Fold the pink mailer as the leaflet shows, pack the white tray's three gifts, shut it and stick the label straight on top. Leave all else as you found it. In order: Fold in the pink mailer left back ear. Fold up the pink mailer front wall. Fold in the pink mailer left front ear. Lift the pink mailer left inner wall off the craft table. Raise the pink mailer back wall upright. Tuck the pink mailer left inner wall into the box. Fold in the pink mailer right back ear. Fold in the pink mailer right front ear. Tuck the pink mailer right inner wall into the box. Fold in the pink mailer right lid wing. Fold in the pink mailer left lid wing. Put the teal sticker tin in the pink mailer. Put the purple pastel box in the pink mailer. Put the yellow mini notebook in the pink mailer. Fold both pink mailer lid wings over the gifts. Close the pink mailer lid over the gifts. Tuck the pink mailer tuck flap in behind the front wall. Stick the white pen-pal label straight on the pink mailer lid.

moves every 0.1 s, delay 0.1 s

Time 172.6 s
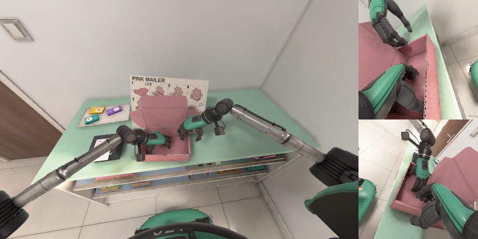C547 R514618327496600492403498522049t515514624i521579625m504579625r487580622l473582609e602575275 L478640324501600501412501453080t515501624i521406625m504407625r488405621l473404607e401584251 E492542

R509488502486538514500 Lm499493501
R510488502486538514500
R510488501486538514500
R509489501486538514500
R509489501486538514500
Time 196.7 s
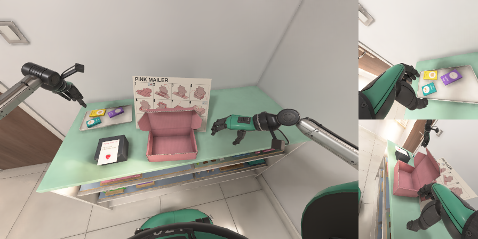C547 R550608322484598507411483542081t516499625i521595625m504594626r487595622l472596607e622565238 L382595366507599510566502425062t515492624i521414625m504415625r488414621l473412609e387557258 E492542

R511500507500498500500 B500518490
R510499507500498500500 B500518490
R510500508500498500500 B499518490
R510500507500498500500 B499518490
R510499506500498500500 B499517490
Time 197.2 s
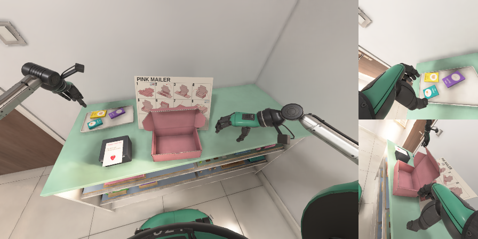C547 R556608325484598507410483539081t516499625i521595625m504594626r487595622l472596607e622565240 L382595366507599509566502425062t515492624i521414625m504415625r488414621l473412609e388557258 E492542

R510499506500498500500 B500516491
R509500507500498500500 B500515491
R508500507 B500515492
R508500506500499500500 B499514492
R507499504500499500500 B499513493
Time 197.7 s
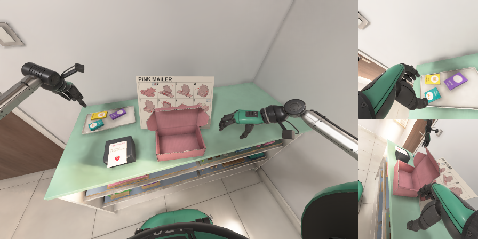C547 R560608329484598506408483536081t516499625i521595625m504594626r487595622l472596607e622564242 L382595366507599509566502425062t515492624i521414625m504415625r488414621l473412609e388557258 E492542

R507499504 B499511493
R506500504500499500500 B500510494
R505501504500499500500 B500509495
R504500504 B500507496
R503499503500499499500 B500506497
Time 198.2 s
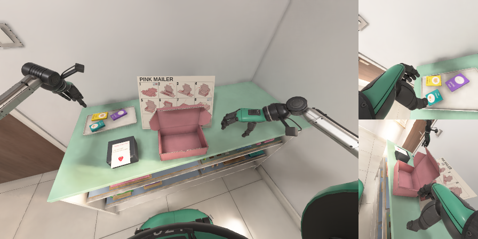C547 R563608331483598506408482535081t516499625i521595625m504594626r487595622l472596607e621565244 L382595366507599510566502425062t515492624i521414625m504415625r488414621l473412609e388557258 E492542

R503499501 B500504498
B500503498
hold
hold
hold
